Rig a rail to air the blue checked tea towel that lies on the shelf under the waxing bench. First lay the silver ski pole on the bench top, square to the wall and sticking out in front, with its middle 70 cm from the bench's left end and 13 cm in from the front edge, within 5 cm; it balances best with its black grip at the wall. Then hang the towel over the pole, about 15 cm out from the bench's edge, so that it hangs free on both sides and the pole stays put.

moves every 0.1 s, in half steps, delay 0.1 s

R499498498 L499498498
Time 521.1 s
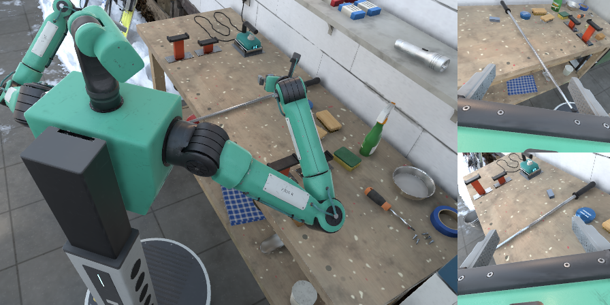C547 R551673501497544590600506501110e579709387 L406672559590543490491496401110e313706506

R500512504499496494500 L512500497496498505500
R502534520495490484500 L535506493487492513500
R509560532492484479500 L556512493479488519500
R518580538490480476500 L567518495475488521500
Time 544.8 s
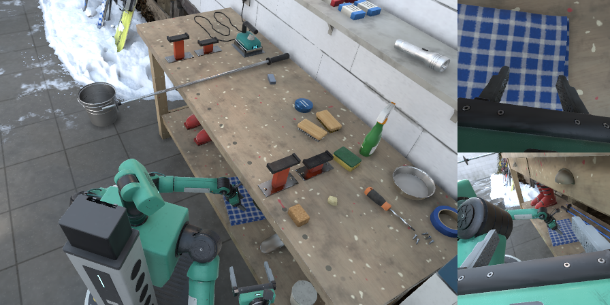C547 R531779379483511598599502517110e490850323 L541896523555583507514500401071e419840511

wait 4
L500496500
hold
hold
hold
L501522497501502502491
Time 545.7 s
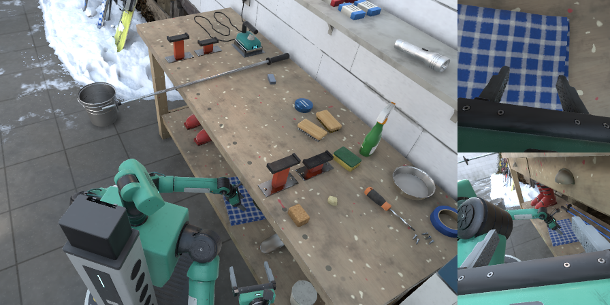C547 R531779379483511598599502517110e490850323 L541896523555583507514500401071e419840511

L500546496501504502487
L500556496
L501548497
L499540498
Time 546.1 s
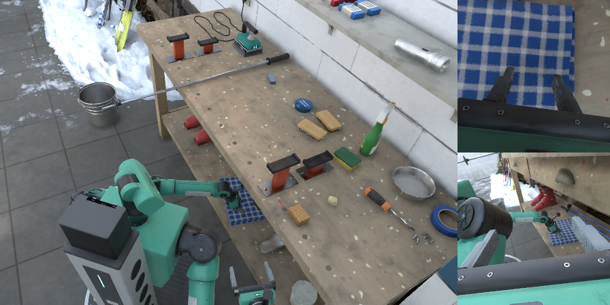C547 R531779379483511598599502517110e490850323 L541907522554584507512500401058e421844507

L499528498
L499514498
hold
hold
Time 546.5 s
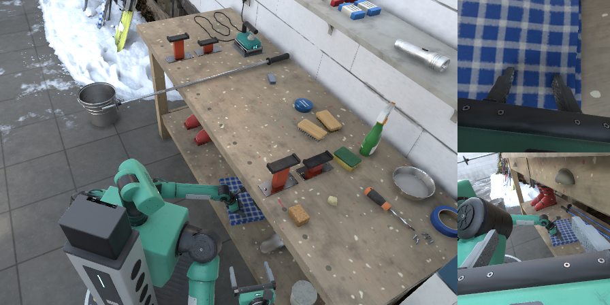C547 R531779379483511598599502517110e490850323 L541911522554584507512500401058e421845506

hold
L500500500
L500502500
L499504498
L499506498
hold
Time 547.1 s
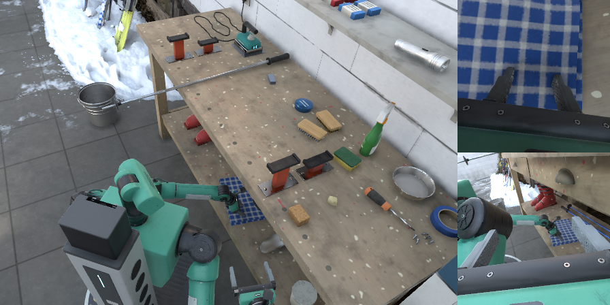C547 R531779379483511598599502517110e490850323 L541911522554584507512500401058e422845506

hold
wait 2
L497504499500500500490
L497504499500500500490
L497506499501500502492
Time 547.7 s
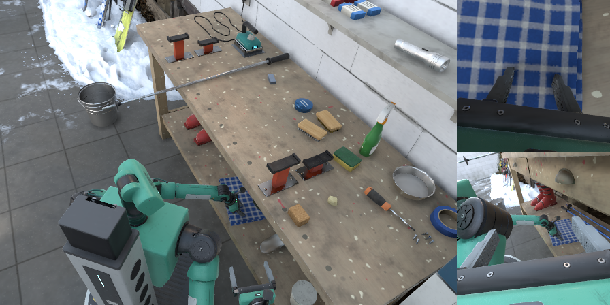C547 R531779379483511598599502517110e490850323 L541911522555583507512500401049e421845506

L496506500
L496504500501500502492
L494506501
L494506501500500500493
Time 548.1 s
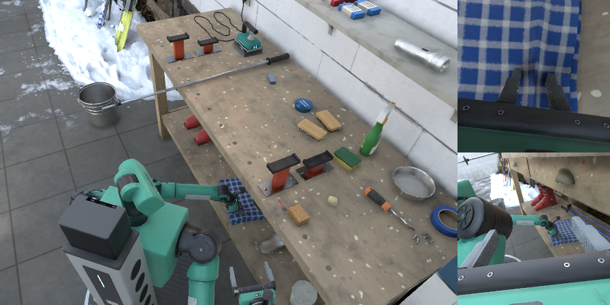C547 R531779379483511598599502517110e490850323 L541911522554584507512500401037e421845506

hold
L494506501501500502493
hold
L494506501501500502493
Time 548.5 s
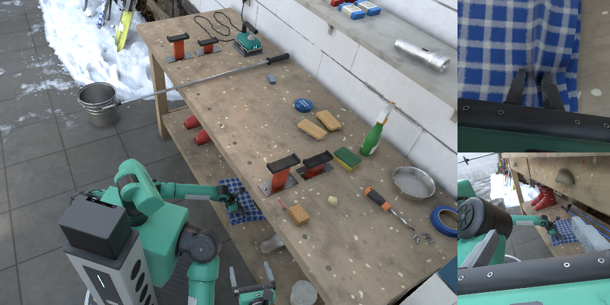C547 R531779379483511598599502517110e490850323 L540911522555583507512501401024e420846506

L493506500
L493506500500500500492
hold
L492506502499498503496
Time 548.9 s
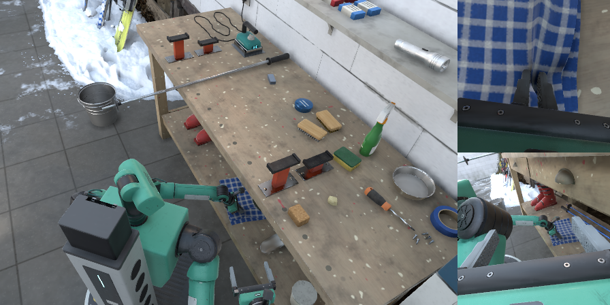C547 R531779379483511598599502517110e490850323 L540911522555583507511501401011e420846506

hold
L494506501
L494506501
L492506502
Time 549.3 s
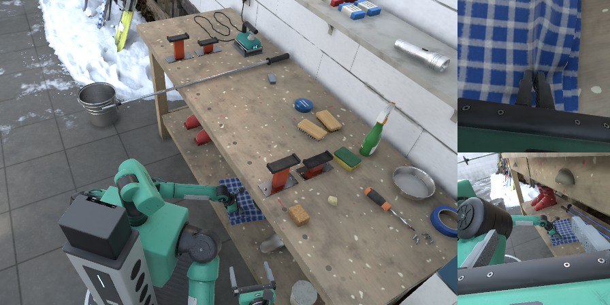C547 R531779379483511598599502517110e490850323 L539911522555583507512500401006e419846507

hold
L493506500
hold
hold
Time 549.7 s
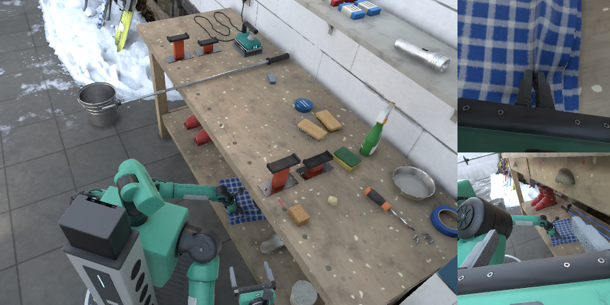C547 R531779379483511598599502517110e490850323 L539911522555583507512500401006e419846507

hold
L491476501500500500500
L483450503
L479422508500500500495
L473410509
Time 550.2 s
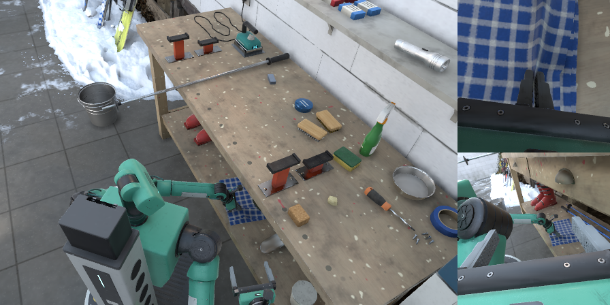C547 R531779379483511598599502517110e490850323 L536902522555583507512500401002e414844512

L459404510504502500500
L446406506507506500500
L438408504507506500500
L433412505507506500500
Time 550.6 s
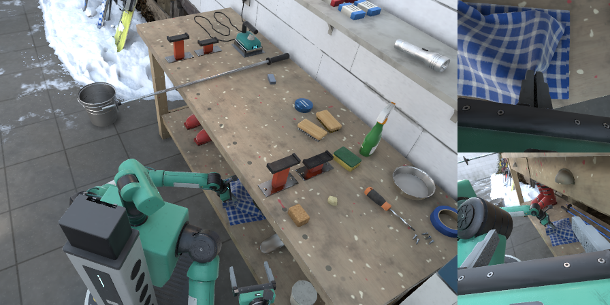C547 R531779379483511598599502517110e490850323 L525882524555583509509505401002e402837521

L428418503508506502500
L424420501508506502500
L420424498508506502500
L417426497508506502500
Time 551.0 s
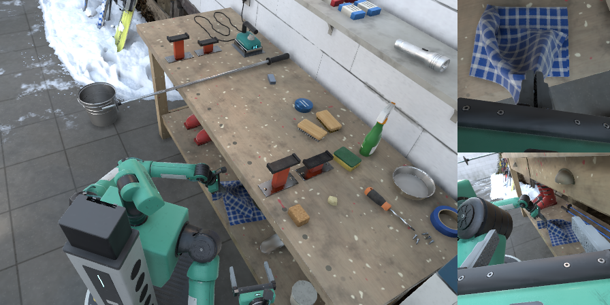C547 R531779379483511598599502517110e490850323 L511867525554583512506510401002e392832527

L417426497510506501500
L416428496510506501500
L415430497508506502500
L415430497508506502500
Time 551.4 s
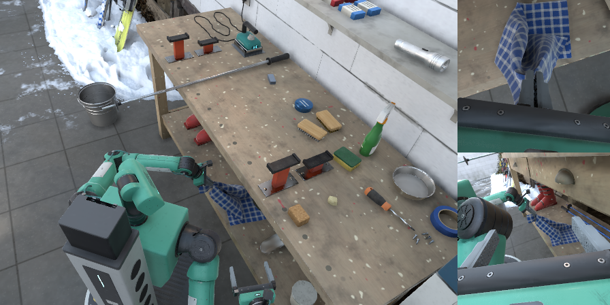C547 R531779379483511598599502517110e490850323 L491850524554583516501518402002e372822533

L415430497507506500500
L415430494507506500500
L415430494508506502500
L415430494508506502500
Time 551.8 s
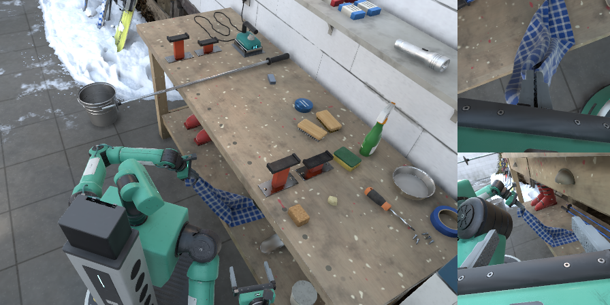C547 R531779379483511598599502517110e490850323 L473835523554582519497524403002e356814535

L416428496508506502500
L418424495510506501500e423446492
L420424494510506501500
L420424494508506502500
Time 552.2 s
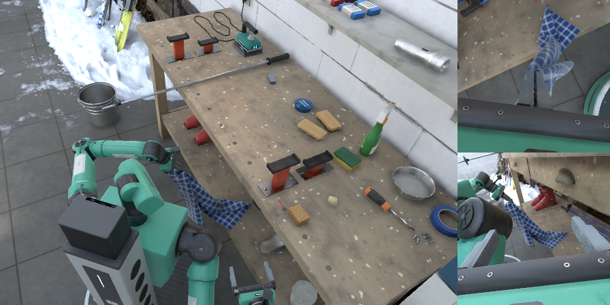C547 R531779379483511598599502517110e490850323 L455820522555581522493531405002e340803533

L423422494508506502500
L424418493508506502500
L429414493508506502500
L434412495508506502500
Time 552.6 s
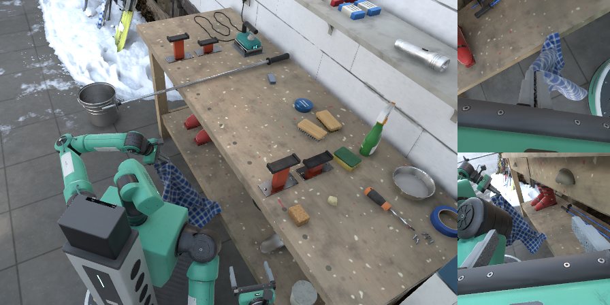C547 R531779379483511598599502517110e490850323 L439802521555580525488537408002e326793527

L437410495510506501500
L441410495509506499500
L450414494507506500500
L460418496505506501500
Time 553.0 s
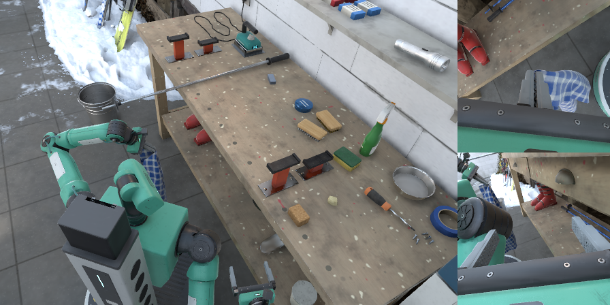C547 R531779379483511598599502517110e490850323 L427784520556579527484542411002e317785522

L467428496505504501500e486464488
L473442497505502501500
L485466497504502500500
hold
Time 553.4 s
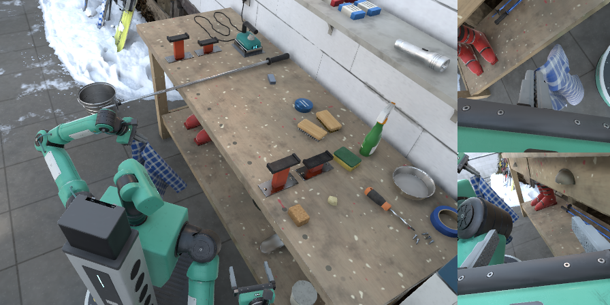C547 R531779379483511598599502517110e490850323 L421772519556578528481545413002e315779520

hold
hold
L500498500
hold
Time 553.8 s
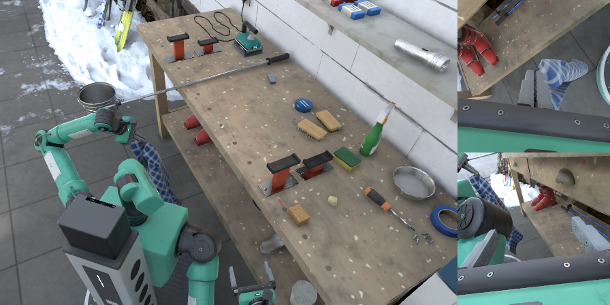C547 R531779379483511598599502517110e490850323 L421772519556578528481545413002e315779520

hold
hold
hold
hold
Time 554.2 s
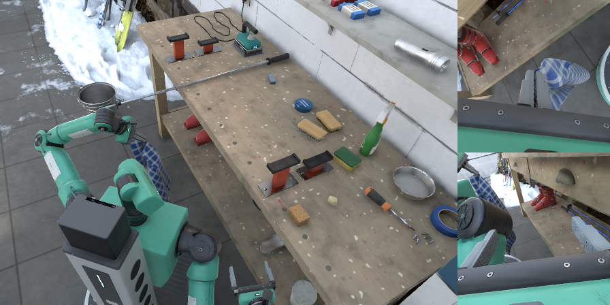C547 R531779379483511598599502517110e490850323 L421772519556578528481545413002e315779520

hold
hold
hold
hold
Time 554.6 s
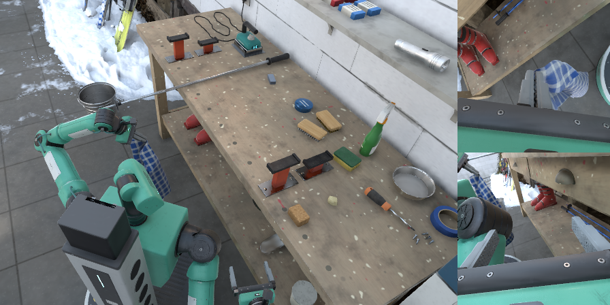C547 R531779379483511598599502517110e490850323 L421772519556578528481545413002e315779520

hold
hold
hold
hold
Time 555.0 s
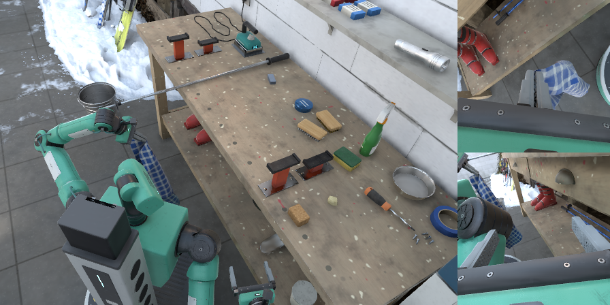C547 R531779379483511598599502517110e490850323 L421772519556578528481545413002e315779520

hold
hold
hold
hold
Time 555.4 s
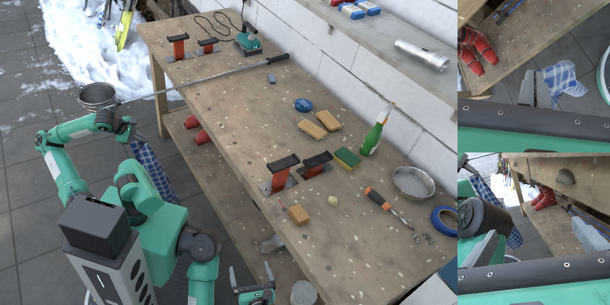C547 R531779379483511598599502517110e490850323 L421772519556578528481545413002e315779520

hold
hold
hold
hold
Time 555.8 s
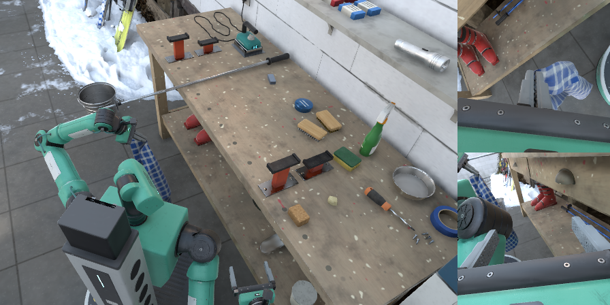C547 R531779379483511598599502517110e490850323 L421772519556578528481545413002e315779520

hold
hold
hold
hold
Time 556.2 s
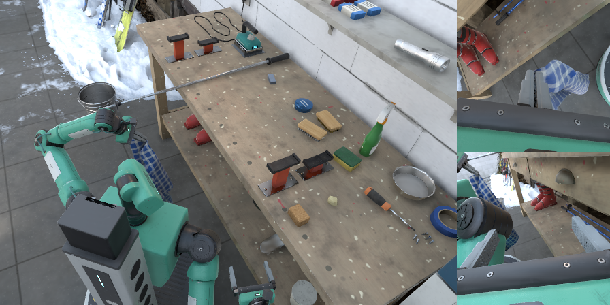C547 R531779379483511598599502517110e490850323 L421772519556578528481545413002e315779520

hold
hold
hold
hold
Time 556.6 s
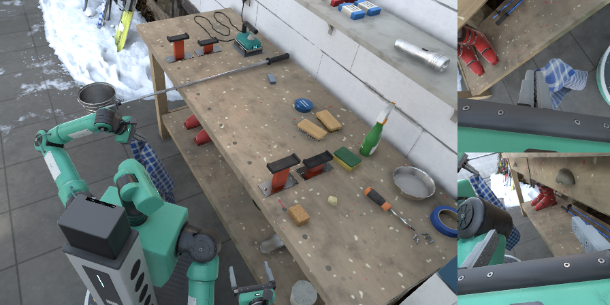C547 R531779379483511598599502517110e490850323 L421772519556578528481545413002e315779520

hold
hold
hold
hold
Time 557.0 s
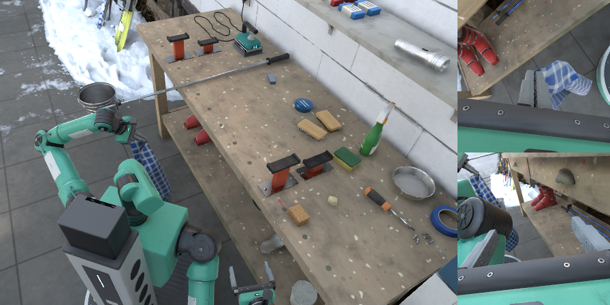C547 R531779379483511598599502517110e490850323 L421772519556578528481545413002e315779520

hold
hold
hold
hold
